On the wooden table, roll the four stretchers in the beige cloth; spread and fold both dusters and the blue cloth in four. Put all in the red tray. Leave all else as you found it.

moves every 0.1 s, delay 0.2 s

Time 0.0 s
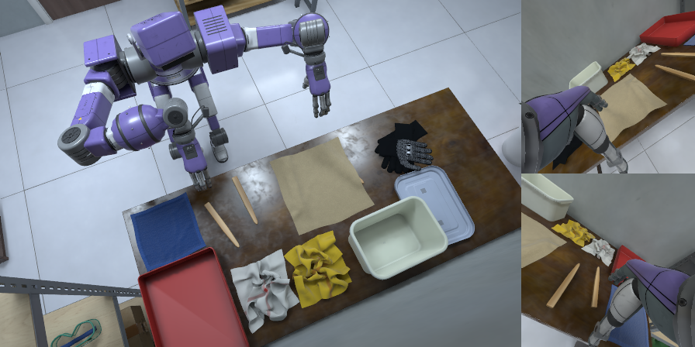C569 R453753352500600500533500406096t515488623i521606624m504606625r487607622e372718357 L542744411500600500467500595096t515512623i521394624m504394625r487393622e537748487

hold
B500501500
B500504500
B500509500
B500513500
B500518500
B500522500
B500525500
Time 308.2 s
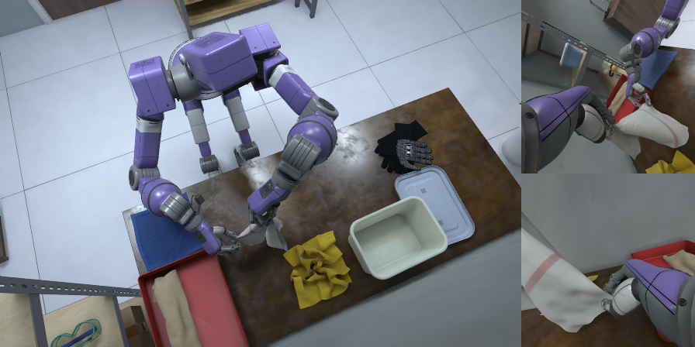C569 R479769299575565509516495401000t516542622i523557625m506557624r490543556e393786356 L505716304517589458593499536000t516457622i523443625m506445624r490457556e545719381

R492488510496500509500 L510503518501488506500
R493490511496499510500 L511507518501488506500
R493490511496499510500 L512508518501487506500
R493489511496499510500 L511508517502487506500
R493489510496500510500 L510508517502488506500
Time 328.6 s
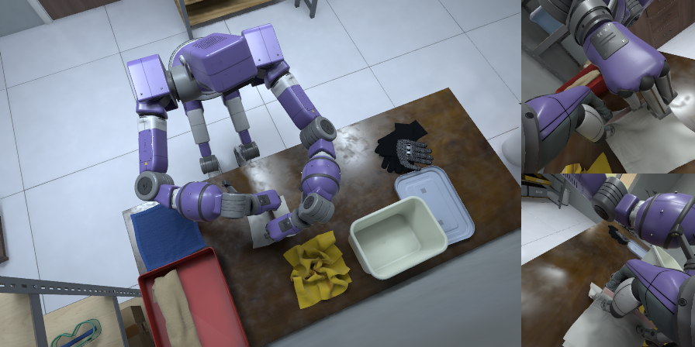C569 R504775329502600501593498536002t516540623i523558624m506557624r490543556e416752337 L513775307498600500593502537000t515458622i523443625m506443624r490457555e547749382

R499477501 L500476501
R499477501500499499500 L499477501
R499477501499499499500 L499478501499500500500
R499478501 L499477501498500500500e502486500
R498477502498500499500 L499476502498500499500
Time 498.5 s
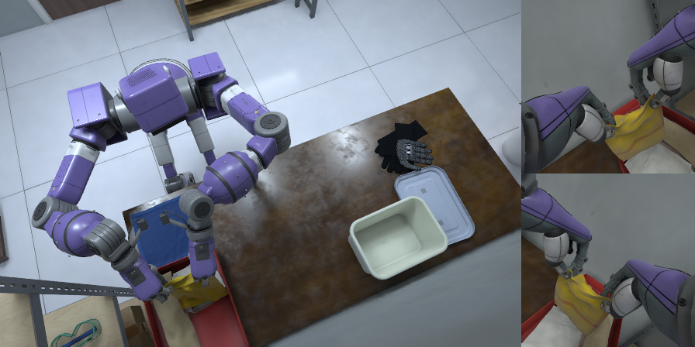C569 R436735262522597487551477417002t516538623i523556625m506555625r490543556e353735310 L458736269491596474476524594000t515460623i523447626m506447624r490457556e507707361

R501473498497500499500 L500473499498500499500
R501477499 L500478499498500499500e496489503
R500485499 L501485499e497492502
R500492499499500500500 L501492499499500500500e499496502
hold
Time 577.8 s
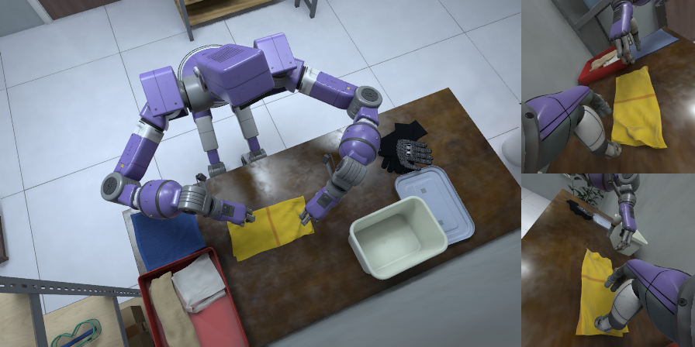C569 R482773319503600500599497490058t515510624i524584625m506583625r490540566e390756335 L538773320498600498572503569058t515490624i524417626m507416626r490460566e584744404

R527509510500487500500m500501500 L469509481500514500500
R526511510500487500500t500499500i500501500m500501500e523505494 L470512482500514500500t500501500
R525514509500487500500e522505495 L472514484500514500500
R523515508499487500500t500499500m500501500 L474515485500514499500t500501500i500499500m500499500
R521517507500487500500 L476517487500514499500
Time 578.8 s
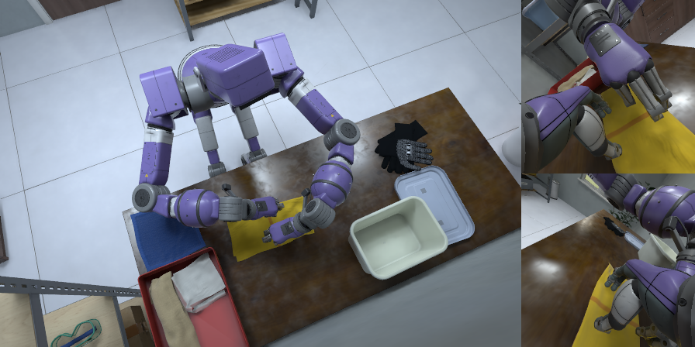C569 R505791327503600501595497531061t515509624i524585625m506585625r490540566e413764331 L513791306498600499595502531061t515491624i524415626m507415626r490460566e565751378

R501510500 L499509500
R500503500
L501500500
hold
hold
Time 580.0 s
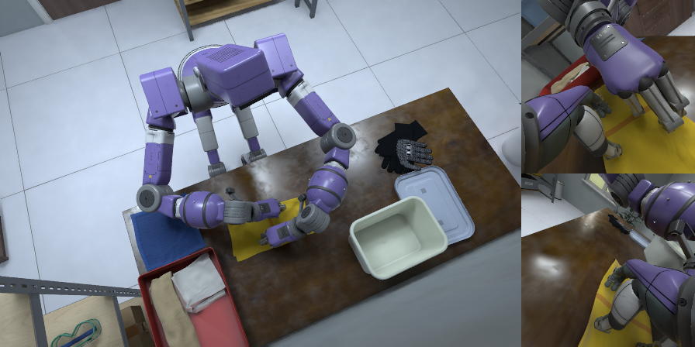C569 R505796327503600501595497531061t515509624i524585625m506585625r490540566e413767333 L512796305498600499595502531062t515491624i524415626m507415626r490460566e563754378

R501505500t501503500i500499500m500499500 L500506500t501499500i500499500m500501500
R502505500t501509500i500496500m500496500r500500498 L502506500t501493500i500502500m500503500r500500499
R503505500t501515499i499493499m500493499r500500497 L503506501t501487500i500505500m500506499r500500497
R503505501t501518499i499493500m500493499r500500497 L504506501t501483499i500507500m499507499
R503504501t501516499i499493500m500493499r500500497 L503506501t501484499i499506500m499507499r500500497
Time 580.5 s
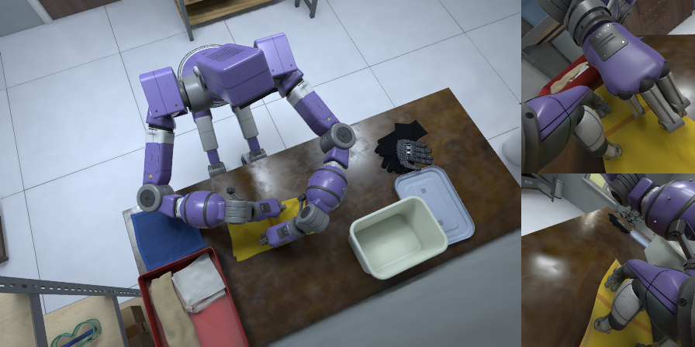C569 R506796327502600500595498531055t515511624i524581625m506581625r490540564e414767332 L513796305499600499595502531058t515490624i524417626m507417625r490460565e563754378

R503504501t501513499i500493500m500494500r500500497 L503505501t501485498i499507499m500507499r500500497
R503504501t501511498i500493499m500493499r500500497 L503505501t501488498i500508499m500507499r500500497
R503504501t501508499i500494499m500494500r500500497 L503505501t501491499i500508499m500507500r500500497
R503504501t501507499i500495499m500495499r500501497 L503505501t501493499i500507499m500506499r500499497
R503504501t501502500i500497500m500497500r500501497 L504505501i499506499m500505499
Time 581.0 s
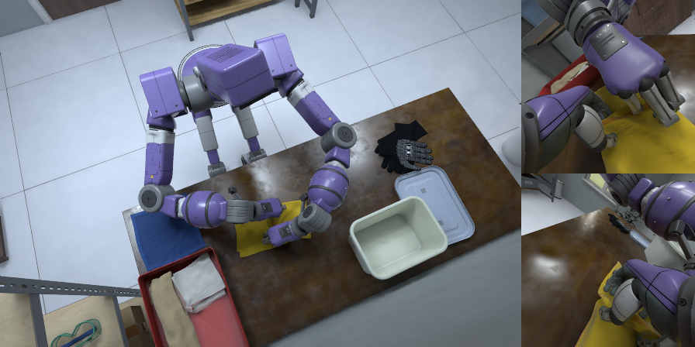C569 R507796328503600501595497531026t515530622i523571624m506571624r490540560e415768332 L514796306498600499595503531028t515470622i524426625m506429624r490460560e564755379

R503504501t501505500i500495500m500496500 L504505501t500495499i499506499m500505499r500499498
R503504501t501503500i500497500r500501498 L504505501t500496499i500505500r500499498
R504505501t501506499i500496500m500496500 L504505501t500496499i500505500m500503500
R504505501t501506499i500496500m500496500r500502499 L505505501t500496500i500505500m500503500r500499499
R503505501t501506499i500496500 L505506502r500499499
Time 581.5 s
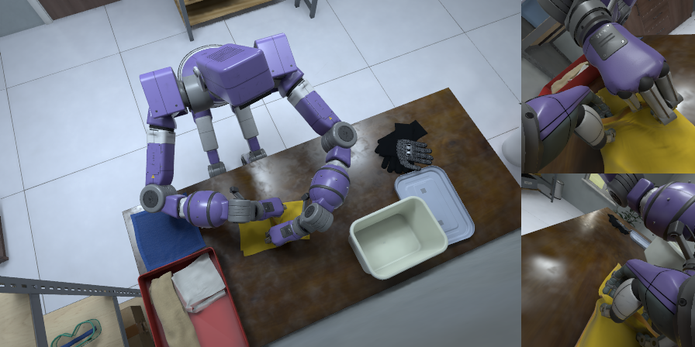C569 R509796328503600501595497531016t515534622i523565624m506565624r490542556e416768332 L515796306497600499595503531015t516464621i523432624m506435623r490458557e565755380

R503504501t501506499i500497500m500497500 L505506502t500497500i500504500m500503500
R503505501t501506499i500497500m500497500 L505506501t500497500i500505500m500503500
R503505501t501506499i500497500m500497500 L505506501t500497500m500503500
R503505501t501506499i500498500m500497500 L505506501t500497499i499505499m500503499
R503505501i500498500m500497500 L505506501t500496499i499505499m500504499
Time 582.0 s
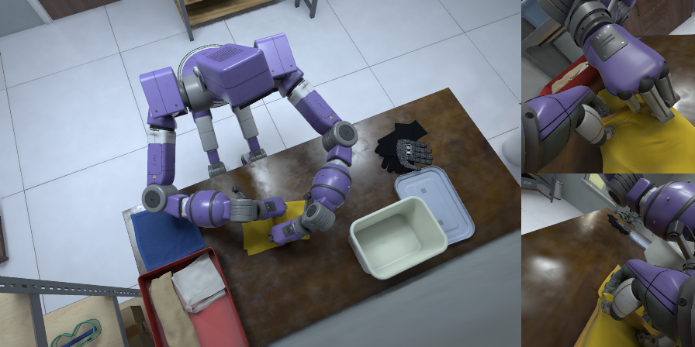C569 R510796329503600501595497531004t515540622i523559624m506559623r490543556e417768332 L517796307497600499595503531006t516459621i524437624m506439623r490457556e566755380

R503505501t501506498i500498499 L505506501
R503505501t501507498i500497499m500497499 L505506501
R503505501 L505506501m500503500
Ri500497500 Lt500497499
Li500504500m500504499
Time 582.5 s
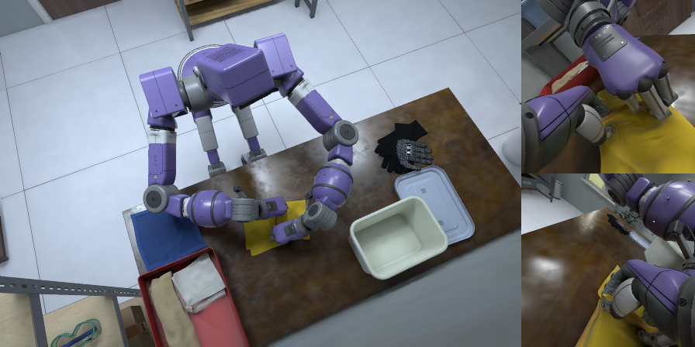C569 R512796329503600501595497531002t515540622i523557623m506557623r490543556e418768332 L518796307497600499595503531003t516458621i523439624m506440623r490457556e566755381

Rt501507498 L502506500t500496499
hold
Lt500495499m500504499
Ri499497499 Li499504499
R501503501m500497499 L503505500
R500501501 L503502500t500494498m499505499
R500497500 L503498500i500504499
R500492500t501508497 L502494500
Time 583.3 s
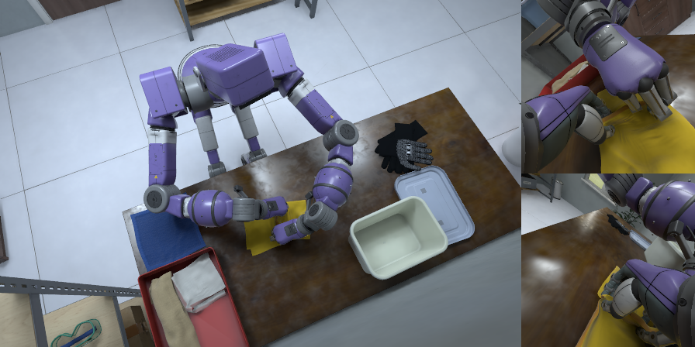C569 R512796330503600501595497531002t515540622i523557624m507557623r490543556e419768332 L518796307497600499595503531002t516458622i523441624m506441624r490457556e566755381

R500488501500499501500 L502489500i500504499m500505498
R499487501 L501487500t500493498i499504499m500505498
R500487500 L500487499
R500487500 L500488499m500505498
R500487500 L500487500t500492497i500505499m500506498
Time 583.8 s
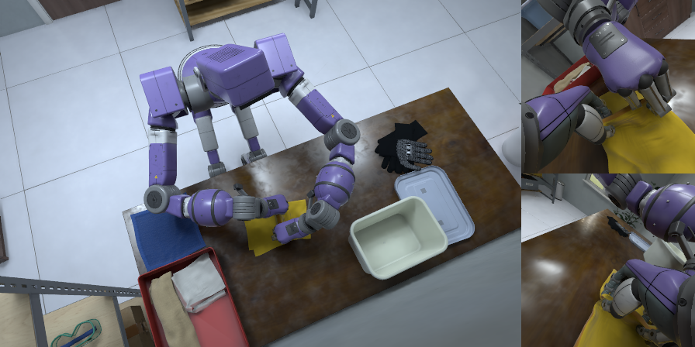C569 R512790330502600501595498532001t515541622i523557624m507557623r490543556e420765331 L519791307498600499595502531002t516459622i523442624m506442624r490457556e567753381

R500487500 L500487500
R500488500 L500488500
R500488500m499497499 L500488500t500491497
R500489500 L500489500
R500492500 L500492500i499505498
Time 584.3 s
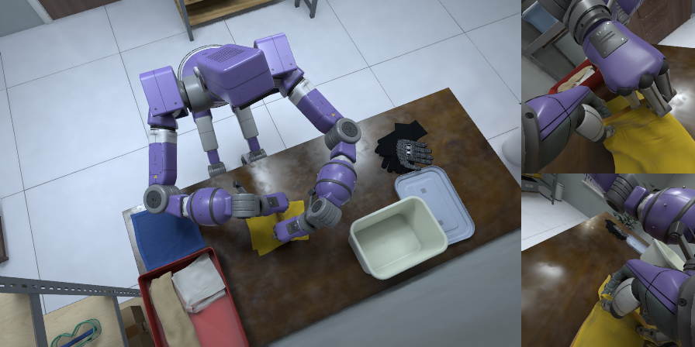C569 R511784330502600501595498532001t515541622i523557624m506557623r490543556e421762330 L519784307498600499595502531002t516459623i524442625m507442625r490457556e567750380

R500495500 L500495499m499506497
hold
hold
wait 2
R500497500 L500496500
R500492500 L500492500
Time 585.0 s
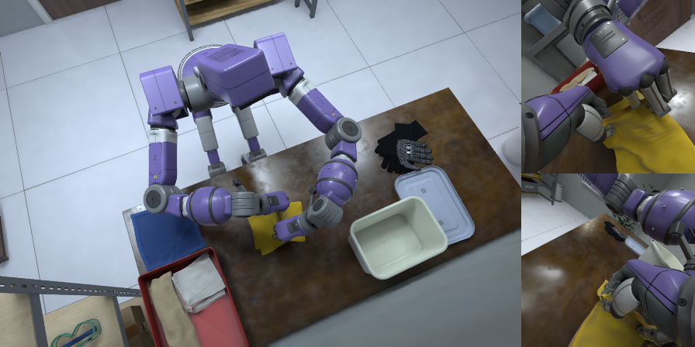C569 R511781330502600501595498532001t515541622i523557624m506557623r490543556e421761329 L519782307498600499595502531001t516459623i524443625m506442625r490457556e567749380

R499487500 L499487500
R499485500 L499484500e500489498
R500483500 L499483500
R500483500 L499483500
R500483500 L499483500500499500500
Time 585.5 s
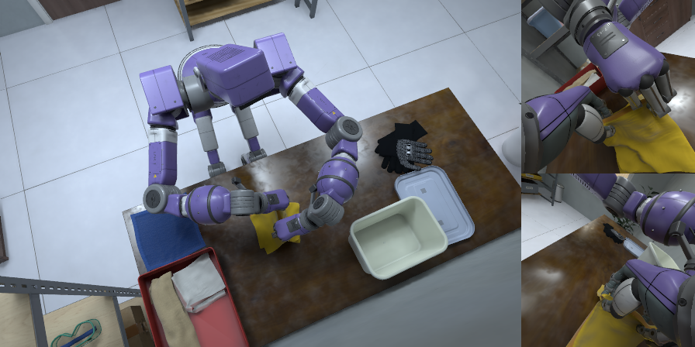C569 R511775330502600501595498532001t515541622i523557624m506557623r490543556e422757328 L519775307498600499595502531001t516459623i524443625m506442625r490457556e567745379

R499483500 L499482500
R499483500 L500483501
R499483500 L500483500
R500484500 L500482500
R500483500500499499500i500496499e501487498 L500482500
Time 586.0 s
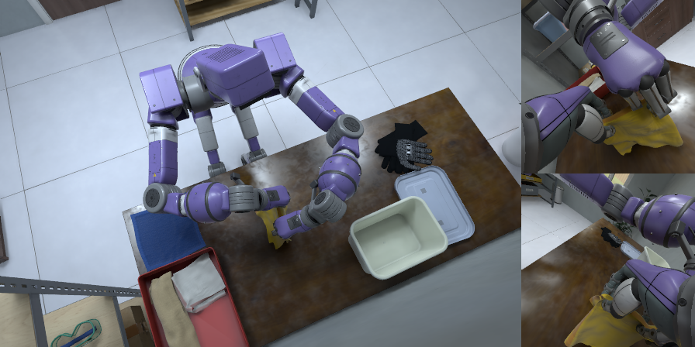C569 R511765330502600501595498532001t515541622i523557624m506557623r490543556e424753327 L519765307498600499595502532001t516459623i524443625m506442625r490457556e566741378

R500483500e501487498 L500483500500499500500
R499482499 L500483500
R500483500 L500483500
R500483500 L500482499
R500483500 L500483500
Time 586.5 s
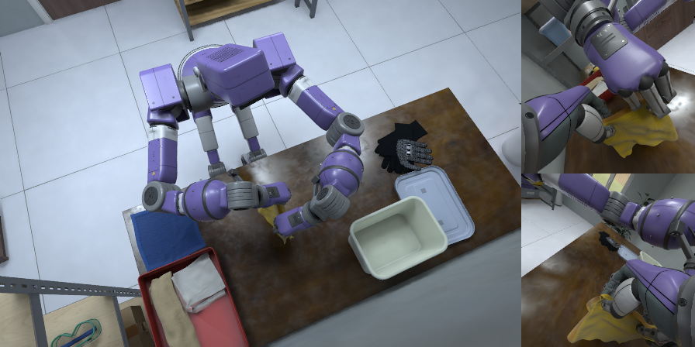C569 R511757329503600501595497532001t515541622i523557624m506557623r490543556e425747326 L519757307498600499594502533001t516459623i524443625m506442625r490457556e565736377

R499483500500499500500 L500484500500499500500
R500486500 L500486500
R500490500 L500490500e499492500
R500495500 L500495500e500493500
hold
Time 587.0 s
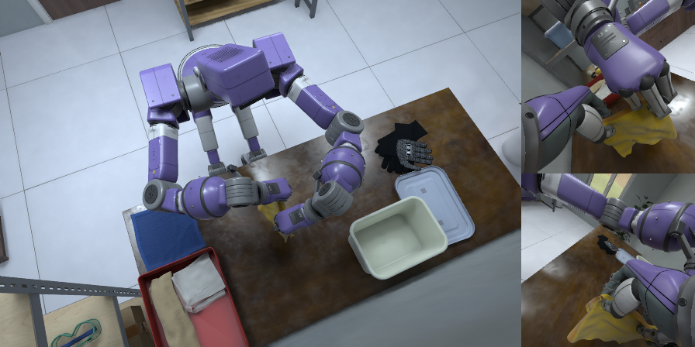C569 R511749329503600501594497533001t515541622i523557624m506557623r490543556e427742326 L518749307498600499594502534001t516459623i524443625m506442625r490457556e564731376

hold
hold
hold
hold
hold
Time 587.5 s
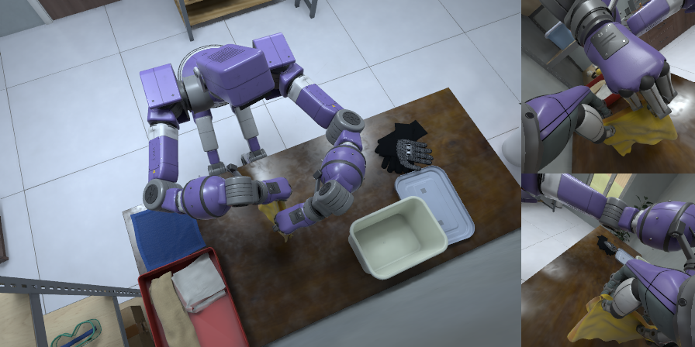C569 R511749329503600501594497533001t515541622i523557624m506557623r490543556e427742326 L518749307498600499594502534001t516459623i524443625m506442625r490457556e564731376

hold
hold
hold
hold
B501496500
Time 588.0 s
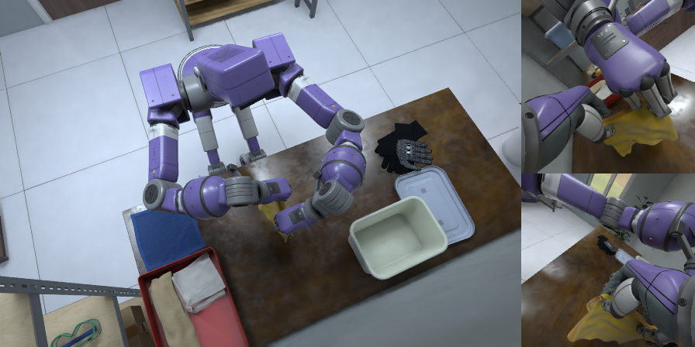C569 R511749329503600501594497533001t515541622i523557624m506557623r490543556e427742326 L519749307498600499594502534001t516459623i524443625m506442625r490457556e564731376

B503491500
B506484500
B508478500
B510473500
B511469500
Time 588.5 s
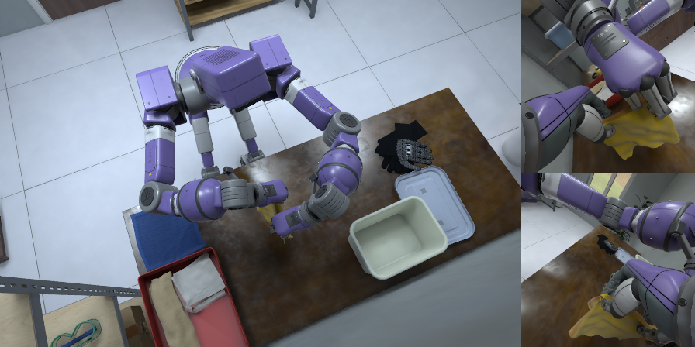C569 R505749325503600501594497533001t515541622i523557624m506557623r490543556e422742322 L513749302498600499594502534001t516459623i524443625m506442625r490457556e559731372

B512466500
B513464500
B513463500
B513463500
B512466500
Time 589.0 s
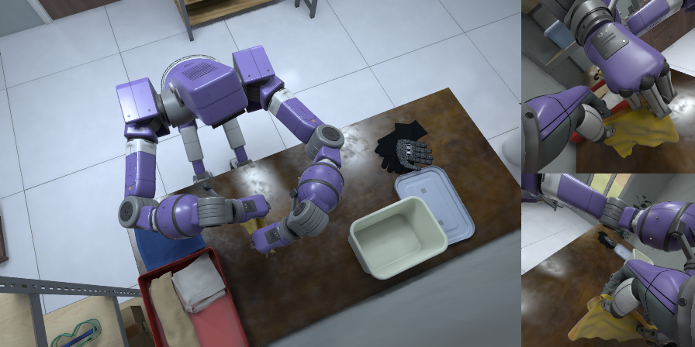C569 R491749314503600501594497533001t515541622i523557624m506557623r490543556e407742310 L499749292498600499594502534001t516459623i524443625m506442625r490457556e544731360

B511468500
B510472500
B508477500
B506483500
B504489500
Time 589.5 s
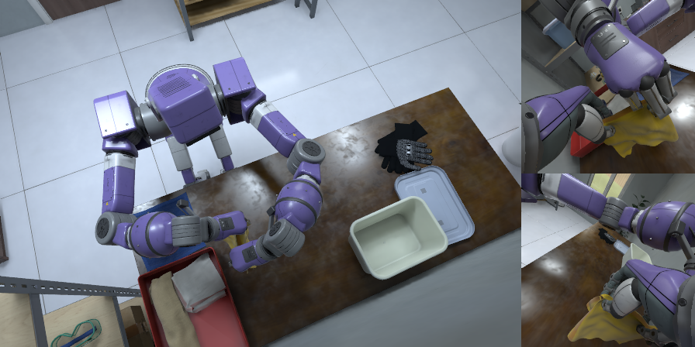C569 R478749303503600501594497533001t515541622i523557624m506557623r490543556e394742300 L485749281498600499594502533001t516459623i524443625m506442625r490457556e531731350

hold
hold
hold
hold
hold
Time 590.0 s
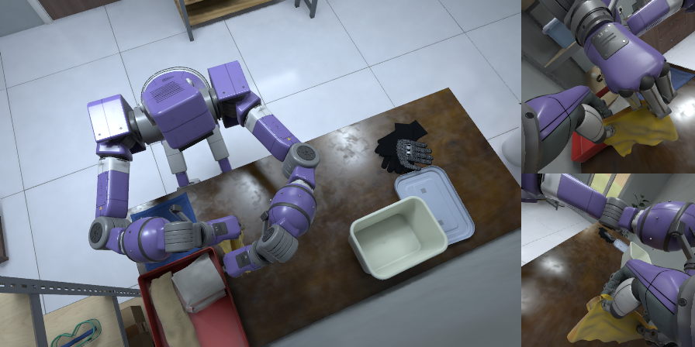C569 R476749302503600501594497533001t515541622i523557624m506557623r490543556e392742298 L484749279498600499594502534001t516459623i524443625m506442625r490457556e529731348

hold
hold
R501500501 L501500501
R503500501 L503500501 B500498500
R505500502 L505500502 B500495500
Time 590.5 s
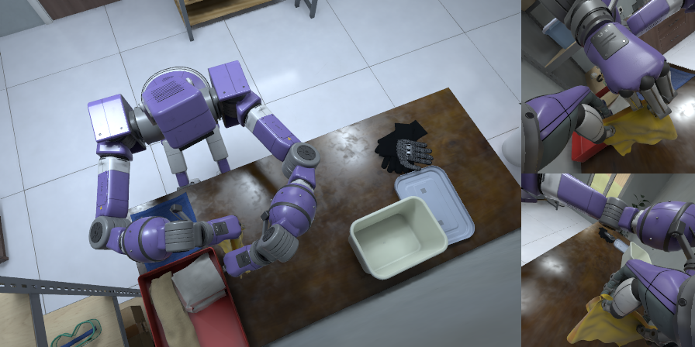C569 R476749302503600501594497533001t515541622i523557624m506557623r490543556e392742298 L484749279498600499594502533001t516459623i524443625m506442625r490457556e529731348

R506500502 L507500502 B500492500
R508500503 L508500503 B500490500
R511500504 L510500504 B501488500
R513500505 L512500505 B501487500
R513500505 L514500505 B501486500
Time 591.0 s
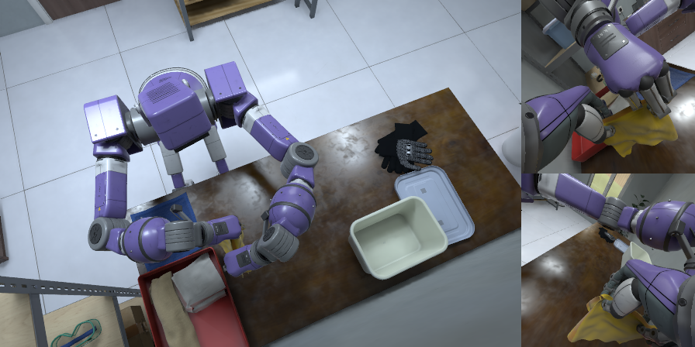C569 R476749302503600501594497533001t515541622i523557624m506557623r490543556e392741297 L484749279498600499594502533001t516459623i524443625m506442625r490457556e527731349

R514500506 L514500505 B500485500
R515499506 L515500506 B500484500
R515500506 L515500506 B501483500
R514500506 L515500506 B501484500
R514500505 L514500505 B501485500
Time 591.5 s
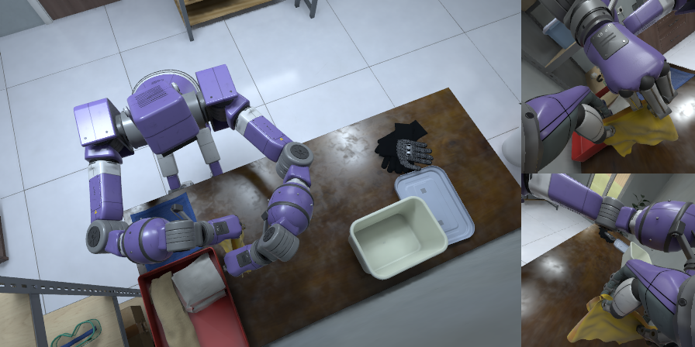C569 R476749302503600501594497533001t515541622i523557624m506557623r490543556e391740295 L484749280498600499594502534001t516459623i524443625m506442625r490457556e523732349

R515500506 L514500506 B500485500
R513500505 L513499505 B500486500
R510500504 L511500504 B500488500
R509500503 L509500503 B501490500
R508500503 L509500503 B501492500
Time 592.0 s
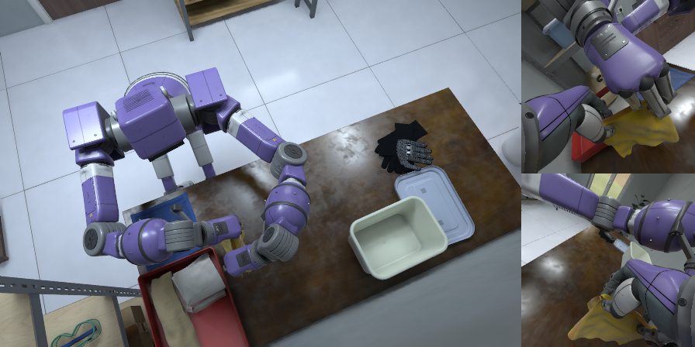C569 R476749302503600501594497533001t515541622i523557624m506557623r490543556e390739294 L483749279498600499594502534001t516459623i524443625m506442625r490457556e519733350

R506500502 L506500502 B500494500
R503500502 L503500501 B500497500
hold
R501500500
hold
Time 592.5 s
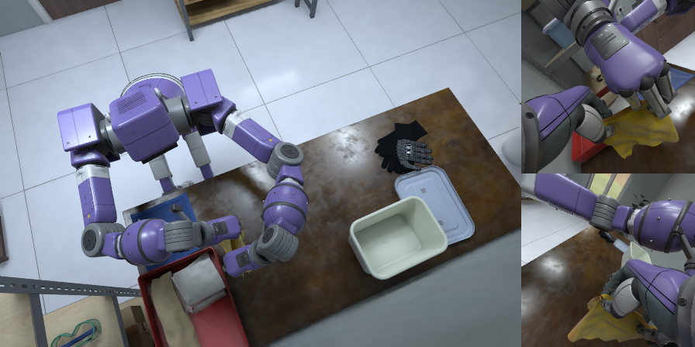C569 R476749302503600501594497533001t515541622i523557624m506557623r490543556e389739293 L484749279498600499594502533001t516459623i524443625m506442625r490457556e518733350

hold
hold
L500500500
hold
hold
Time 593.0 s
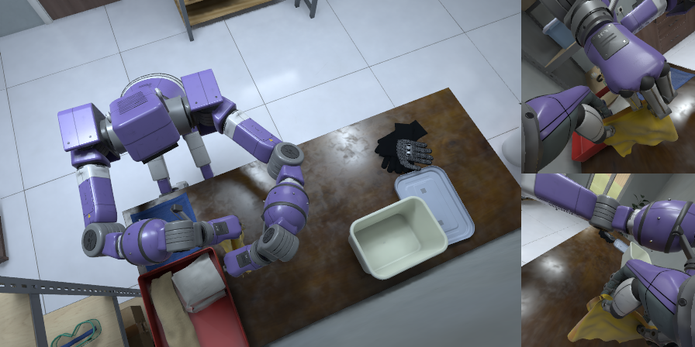C569 R476749302503600501594497533001t515541622i523557624m506557623r490543556e390739293 L484749279498600499594502534001t516459623i524443625m506442625r490457556e518733350

hold
hold
hold
hold
hold
